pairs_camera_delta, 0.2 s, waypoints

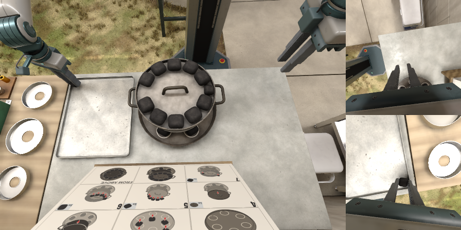R -425 -141 692, 3 34 94, -95 -28 14, 31. L 325 -151 471, 3 35 94, 2 94 -35, 27. Camera 1426, -3 -34 -94

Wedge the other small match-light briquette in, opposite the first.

R: position x=+21 y=-11 z=-51 rotation rx=+0.0 ry=-0.3 rz=-1.0 grip=-3 | L: position x=+0 y=-1 z=+0 rotation rx=+0.0 ry=-0.1 rz=+0.0
